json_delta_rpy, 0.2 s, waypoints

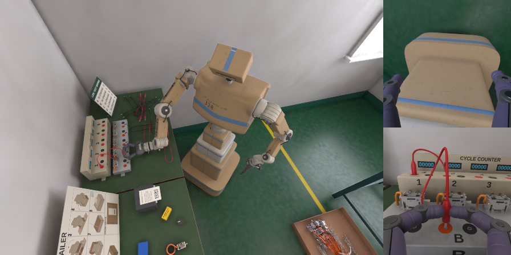R 617 -389 861, 76 -64 -4, -64 -77 0, 4, tips 0 -11 129, 0 10 130. L 26 315 501, -13 -23 -96, 99 7 -15, 126, tips 0 75 146, 0 -74 147. Base. Camera 838 290 1890, -51 -33 -80, -57 82 2

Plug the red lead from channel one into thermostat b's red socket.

{"right": {"position": {"x": -0.1, "y": 0.6, "z": -2.4}, "rotation": {"roll": 0.0, "pitch": 0.1, "yaw": 0.1}, "grip": 0.00, "thumb": {"thumb_x": 0.0, "thumb_y": 13.7, "thumb_z": -9.2}, "index": {"index_x": 0.0, "index_y": -22.0, "index_z": -16.9}}, "left": {"position": {"x": -0.1, "y": -0.3, "z": 0.0}}}
